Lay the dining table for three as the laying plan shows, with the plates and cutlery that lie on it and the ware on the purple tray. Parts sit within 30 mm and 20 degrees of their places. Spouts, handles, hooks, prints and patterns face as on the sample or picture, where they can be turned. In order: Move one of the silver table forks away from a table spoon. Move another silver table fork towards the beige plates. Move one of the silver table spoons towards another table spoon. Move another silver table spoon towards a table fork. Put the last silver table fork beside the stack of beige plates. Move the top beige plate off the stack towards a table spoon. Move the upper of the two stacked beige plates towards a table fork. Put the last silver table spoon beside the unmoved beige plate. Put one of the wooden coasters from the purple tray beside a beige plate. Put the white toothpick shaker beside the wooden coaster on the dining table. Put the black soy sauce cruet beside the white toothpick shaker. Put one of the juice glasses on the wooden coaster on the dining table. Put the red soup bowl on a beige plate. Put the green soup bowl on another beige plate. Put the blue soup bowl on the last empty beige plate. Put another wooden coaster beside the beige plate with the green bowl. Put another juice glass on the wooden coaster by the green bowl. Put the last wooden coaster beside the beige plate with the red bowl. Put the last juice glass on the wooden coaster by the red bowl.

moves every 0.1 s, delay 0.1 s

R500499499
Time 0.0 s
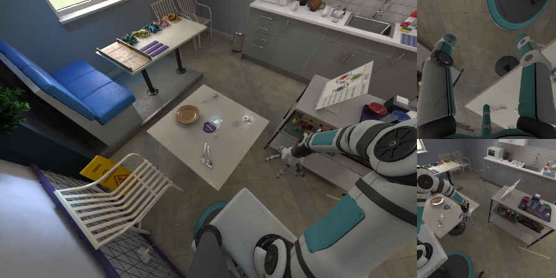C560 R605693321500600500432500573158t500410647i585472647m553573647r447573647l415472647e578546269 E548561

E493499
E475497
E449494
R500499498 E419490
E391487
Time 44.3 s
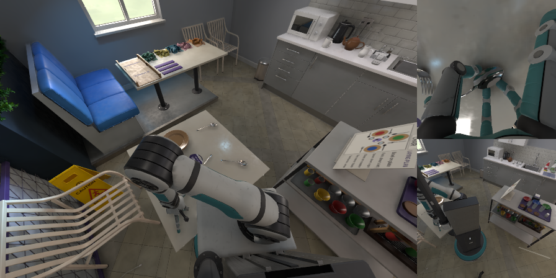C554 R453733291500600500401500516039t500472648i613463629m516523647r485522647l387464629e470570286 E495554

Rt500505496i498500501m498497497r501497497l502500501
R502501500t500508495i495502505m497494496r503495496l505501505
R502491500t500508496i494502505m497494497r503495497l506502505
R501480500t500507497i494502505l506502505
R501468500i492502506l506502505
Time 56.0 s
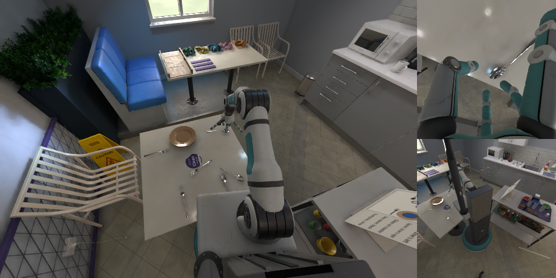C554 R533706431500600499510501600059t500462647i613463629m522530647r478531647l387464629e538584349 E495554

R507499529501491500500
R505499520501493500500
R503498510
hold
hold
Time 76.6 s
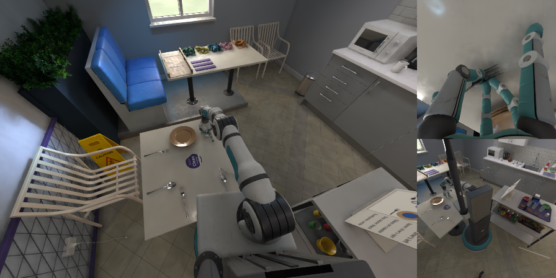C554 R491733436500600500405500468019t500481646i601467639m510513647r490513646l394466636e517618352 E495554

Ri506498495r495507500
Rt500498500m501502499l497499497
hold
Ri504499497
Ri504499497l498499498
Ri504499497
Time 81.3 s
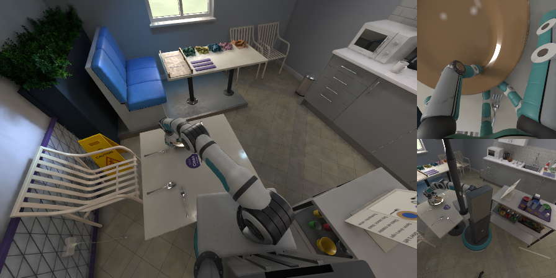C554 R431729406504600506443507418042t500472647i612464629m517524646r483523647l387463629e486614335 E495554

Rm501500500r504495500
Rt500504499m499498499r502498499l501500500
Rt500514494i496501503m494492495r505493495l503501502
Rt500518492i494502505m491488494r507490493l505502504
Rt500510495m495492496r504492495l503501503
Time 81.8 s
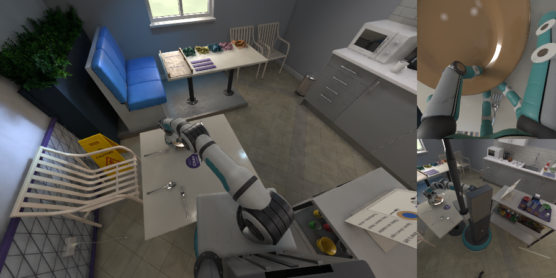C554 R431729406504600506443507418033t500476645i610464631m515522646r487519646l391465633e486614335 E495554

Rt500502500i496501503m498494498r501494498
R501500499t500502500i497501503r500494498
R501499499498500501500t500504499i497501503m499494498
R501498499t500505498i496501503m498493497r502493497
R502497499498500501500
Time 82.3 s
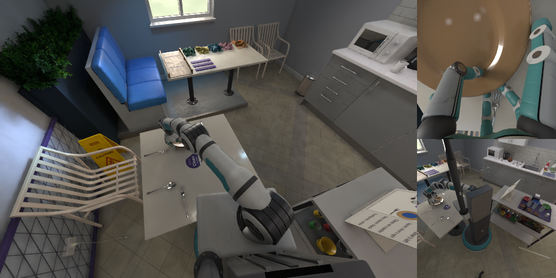C554 R431728406504600506443507418031t500477645i605466636m514520646r488518646l394465635e486614335 E495554

R501496499t500507497i497501502m497492496r503492496
R501495499i497501502m497491496r503491496l501500500
R501495498t500509496m496490495r504490495
R501495498t500510495i496501503l501500501
R501495498t500512495m495491496r504491496
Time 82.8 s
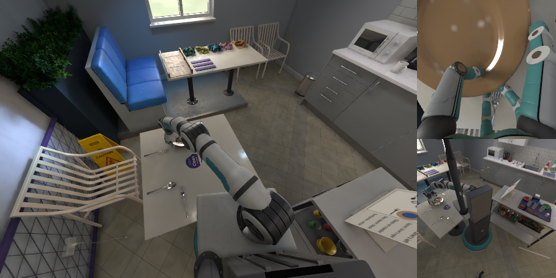C554 R431727406504600505443506418027t500477645i602467637m513518644r488516645l397466638e486613335 E495554

R501495498
R501494499t500512494i496501502m495491495r504490495l499500499
R501494499t500513494m494489494r505489494
R501494499i496501502m494489494r506488494l500501500
R501494499t500513493i495501503r506488493
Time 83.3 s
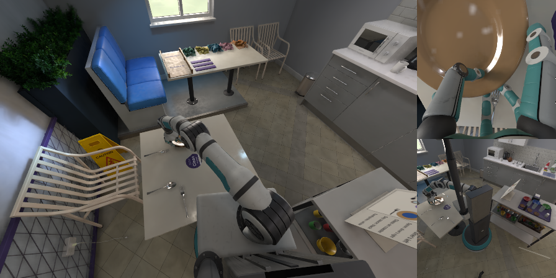C554 R431724406504600505443507418023t500481644i600468639m512516644r489515645l397467638e486610335 E495554

R501495498t500514492m494488493r506488493l500499500
R501495498500500500500
R501495498501500499500t500515492i494501503m494489493r506488493l501499500
R501495499
R501495499501499500500t500514492i494501504m493491495r507490494l502500501
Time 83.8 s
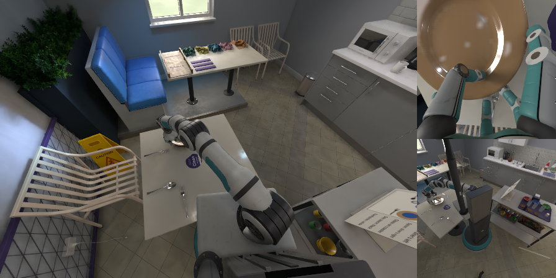C554 R431722405505600508443509418014t500484642i599469640m509512642r492511642l397467638e486608334 E495554

R501495498502499499500i495500503l505501503
R500495497502500499500i494500503r506490494l506501504
R500495498502500498500t500513492i494500503m494491494r506489493l507502504
R500495499502500498500t500513492i493501503m494490494r507488493
R501495499503500498500t500513492m494489493r507488492l506502504
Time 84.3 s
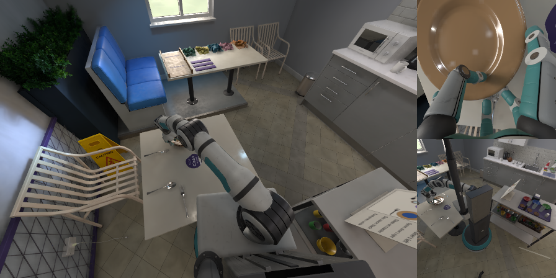C554 R431720405509599513444516419009t500488641i598469641m507511642r494510642l400468639e484605333 E495554

R501496499503500498500t500513492m493489493r508487491l507502504
R501495499504500498500t500513492
R501496499504500497500t500513492r508487491
R501495499505500496500m493490492l505502502
R502495499506500496500m492489492l505502502
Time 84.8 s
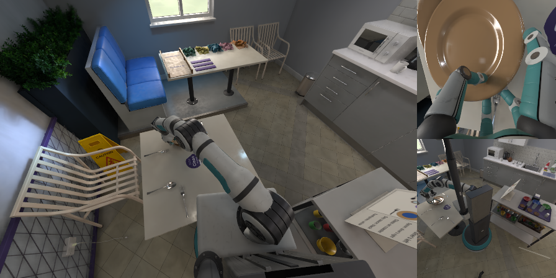C554 R431719405513597520445524420005t500490641i595470642m507509642r494509642l406469643e483603330 E495554

R502495499506500496500i497500502r508487490
R501495499507500495500t500510494i497501502m492489492l502501501
R499495498509500494500i497501502r509488491
R499495498510499493500t500511493m491490492
R500495497510499492500
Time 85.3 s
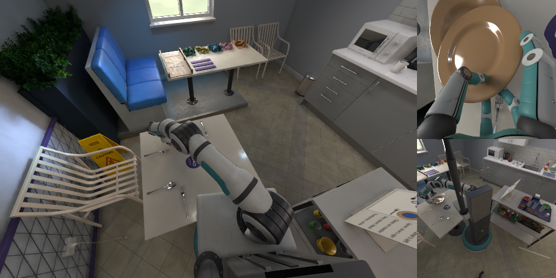C554 R431717406524591534448542425002t500491641i590471645m506507641r495507642l411471645e479602327 E495554

R501495498511500492500t500513492r510489490
R501494498513500492500m492491492
R501492498514500491500r510489490
R500490498514500490500t500513491m492490492
R500488499514500490500
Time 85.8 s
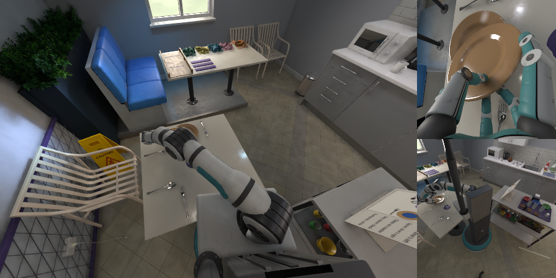C554 R431714406537576554457565437001t500491642i589471645m506507641r495506642l411471645e474605322 E495554

R501486498513500491500t500514490m491490492r509488491
R501480498511500492500
R501474499509500494500t500516489
R501470499507500496500t500518487
R501467499505500497500
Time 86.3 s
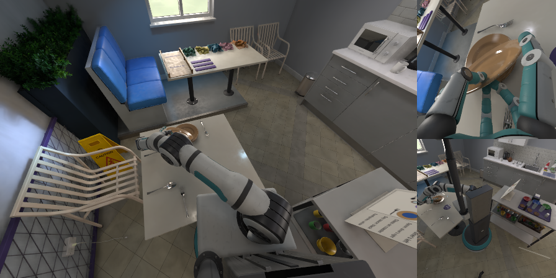C554 R432703406546558567468582452004t500488644i589471645m507507642r495506642l411471645e471607317 E495554

R501470499
R501476499
R501485499501500499500
hold
hold
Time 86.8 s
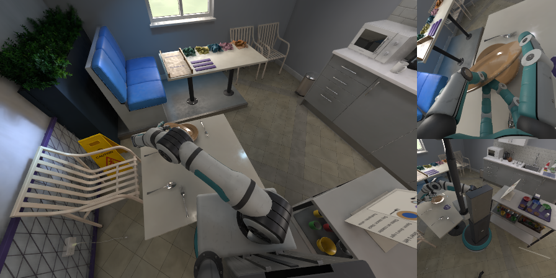C554 R431692406547555569469584455003t500488644i589471645m507507642r495506642l411471645e472599316 E495554

R501498499502501499500
hold
hold
R497498487501498500500
R492498473501497500500
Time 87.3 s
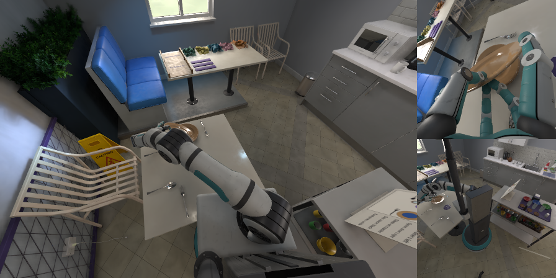C554 R431692406548554569470584456004t500488644i589471645m507507642r495506642l411471645e471600316 E495554

R487498461501495500500
R485499454501495500500
R484499451501495499500
R484499450500494499500
R483499450500494500500
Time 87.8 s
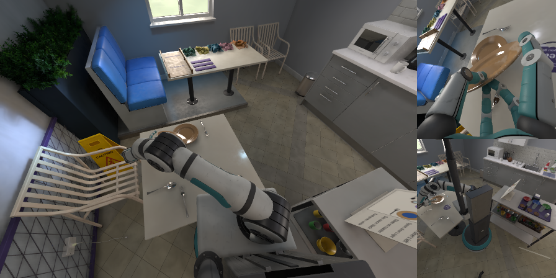C554 R423692383541553574474585454004t500488644i589471645m507507642r495506643l411471645e467592305 E495554

R483499450500494500500
R483499450500495500500
R483499450501495500500
R484501451501494500500
R485505454500495500500
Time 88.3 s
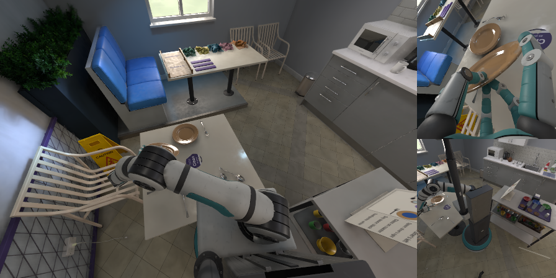C554 R413693356532554578479584451004t500488644i589471645m507507642r495506643l411471645e463587290 E495554

R490516467500496500500
R494528481500498500500
R498533491499499500500
R499531495498500500500
R499526494498500501500
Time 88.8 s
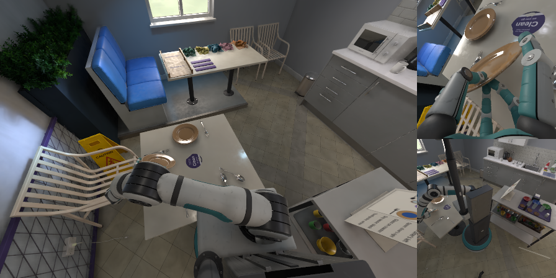C554 R409704344528555579481584448004t500488644i589471645m507507642r495506643l411471645e459594283 E495554

R498523490497500501500
R497521489497500501500
R497521489497500502500
R498520490496500502500m491489491r510487489
R498518491496499502500
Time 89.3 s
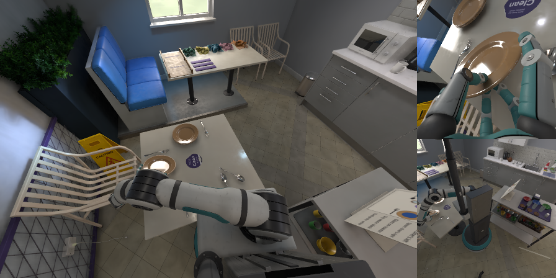C554 R407718339527560575480580443002t500491643i589471645m506507642r495506643l411471645e457604281 E495554

R499515494495499502500
R500511496494500502500
R500509497494500503500t500515489m490489491
R500509497494500503500
R501508497494500502500t500514490m490488490r510486489
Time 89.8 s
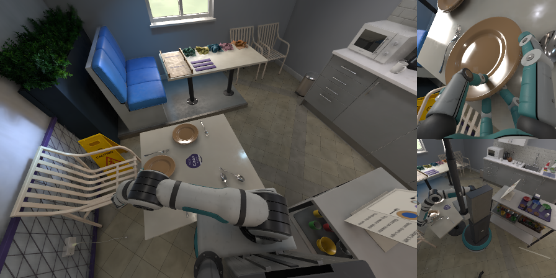C554 R406727336524569568477572435001t500493642i589471645m507507643r495507643l411471645e457607282 E495554

R501507498495500502500
R501504499
Rm490486489r511484487
R501499499499500500500
hold
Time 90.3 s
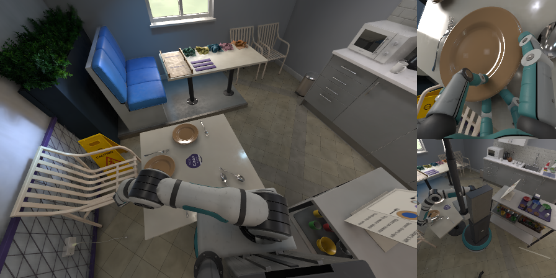C554 R405731335523573564475568431002t500493641i589471645m507508643r495507644l411471645e457607283 E495554

R501498500t500513491m489486488r511484486
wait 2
R501499500
hold
R502499500
Rt500512492m489485487
R501499500
hold
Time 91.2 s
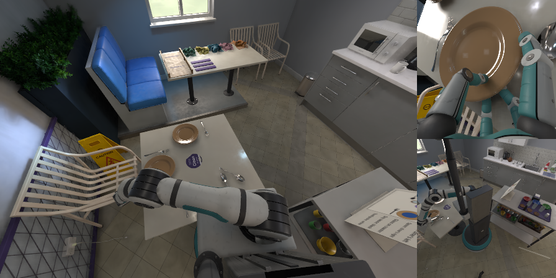C554 R405731335523573564475568431002t500492642i589471645m507508643r495507644l411471645e457607283 E495554

Rt500506496m494492494r506491493
Rt500500499m500500501r501500500
R501499500499500501500t500499500m500501500r500501500
hold
R501498500499500500500m500500499r500500499
R501498500498500500500t500498500i502499499m501500499r499500499l498499499
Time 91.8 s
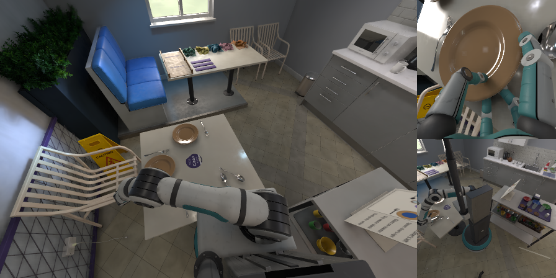C554 R406731335522574563475567430006t500491642i589471645m508510644r494510645l411471645e457606284 E495554

R501498500498500501500t500494500i503499499m503503499r497504499l497499499
R501498500497500502500t500486503i512496493m507509501r491511500l489496494
R501498500497500502500t500483504i513496492m510515502r488516501l487496492
R501498500496500502500t500483504i513496492m512518502r486518501l487496492
R502499500494500502500t500486502i512496492m513518500r486518500l489496492
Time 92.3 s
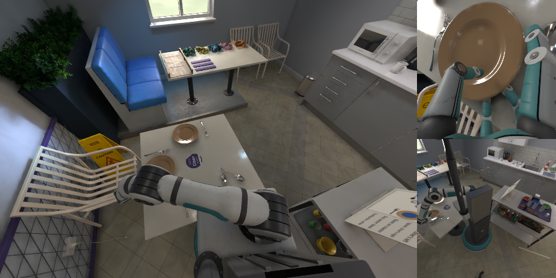C554 R405731335521577560474564428031t500478645i598468640m514519645r487519645l402468640e457604285 E495554

R502500501492500502500t500487501i509497492m514520500r486519500l491497493
R502501501491500503500t500490500m513520500r487519500l493498494
R503502501489500504500m510517501r489516501
R503503501486500505500t500498500m508515502
R503504502484500505500i507498494r495510502l499499499
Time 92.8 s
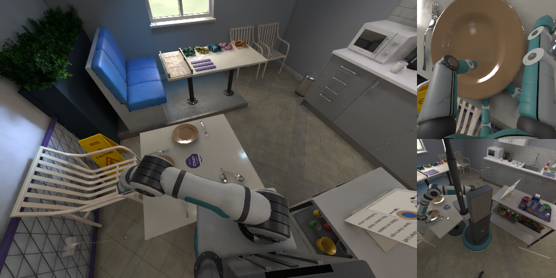C554 R405730336516588545470548417074t500459647i608465634m528536643r471537643l388464630e459598290 E495554

R503505502483500506500m504510503r498508503
R503505502482500506500i504499496m502508503r500506504
R503505501482500506500i503499497m501506503r501504504
R502505501483500506500m499503503r503502503
R502504500487500505500m498500502r504500502
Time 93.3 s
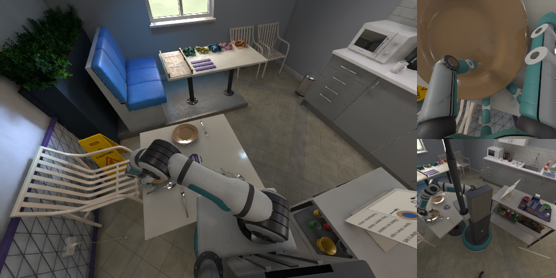C554 R405732336505599514467515407081t500459647i611464631m531543647r470541647l387463629e464593300 E495554

R501502497m497498501r504499501
R500501495m496496501r504497501
R500500494m496495500r504496500
R500500495m496495500r503496500
Rm496495499r502496499
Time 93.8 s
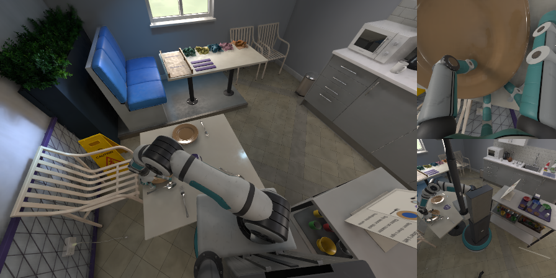C554 R405732335502600506466506406073t500459647i612464630m527538648r475537648l387463629e466593303 E495554

Rm497496499
Rm498496499r501497499
Rm500498499
R501493499t500503500i501500499m498496499r503495499
R501482497499500501500t500505500m497495500r503494500
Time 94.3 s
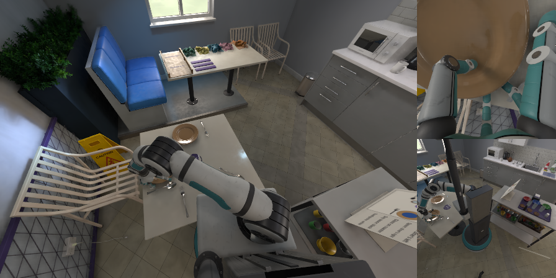C554 R405732334502600506466506406066t500459647i612464630m523533647r477533647l387463629e466593303 E495554

R500468497497500501500t500505500r503495500
R501457500496500501500t500501500m500499500r501499500
R506460511t500506498i500499499m497496498r503495498l502501502
R514473528t500501500i502499498m499499500r500499500l499500500
R520485541t500502500i502499498m499498500r501498500l500501500
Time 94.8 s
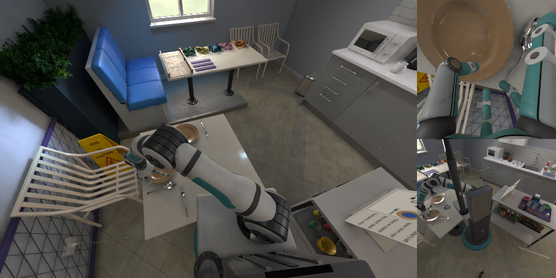C554 R406715337500600502466502406052t500466646i610464632m520528646r481527646l388463630e471581303 E495554

R522491547t500504499i501500499m497496499r503496499l502501502
R522493547501500500500t500500501i502499498m500500501r500501500l499500499
R522493546t500499501i503499497m501501501
R522493546
R522493546501500500500t500499500m501501500
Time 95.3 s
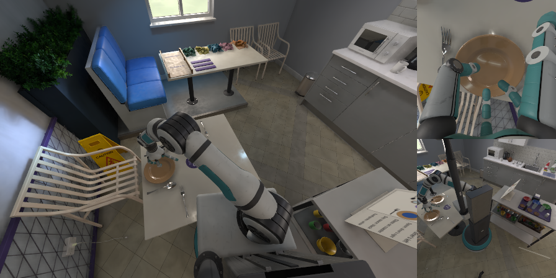C554 R418710363501600502466502406051t500467647i611464631m520527647r481527646l389464631e478580314 E495554

R522493546502500499500
R522493546
R522493546
R522493546502500500500
R522493546
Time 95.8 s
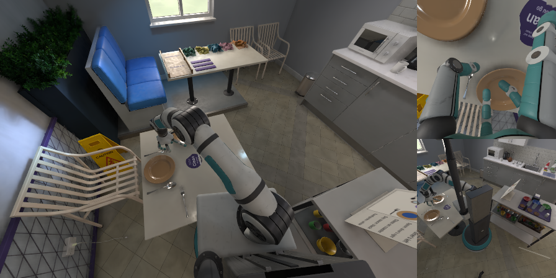C554 R429707389501600504466504406052t500466647i611464630m520528647r480527646l389464631e485584326 E495554

R522493546
R522493547501501500500
R522493546502500499500
R522493545
R521493544
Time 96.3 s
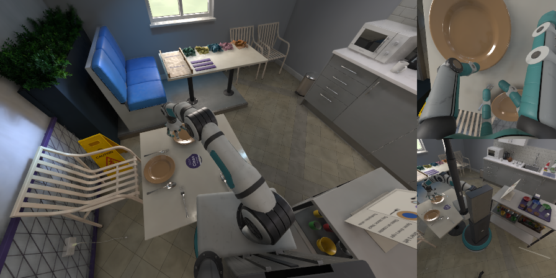C554 R439704412502600506466506406052t500466647i611464630m520528647r480527646l389464631e492594336 E495554

R519495539501501500500
R515496529
R509496517502500500500
R504497506
hold
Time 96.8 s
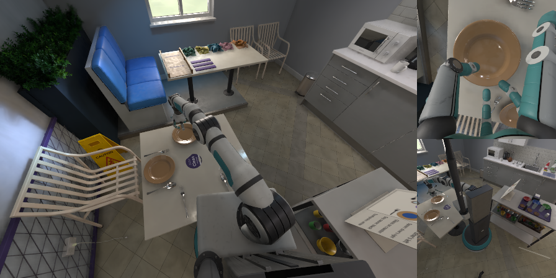C554 R448702431503600507466508406052t500466647i611464630m520528647r480527646l389464631e497610342 E495554

hold
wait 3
R501498498
hold
hold
R502499498
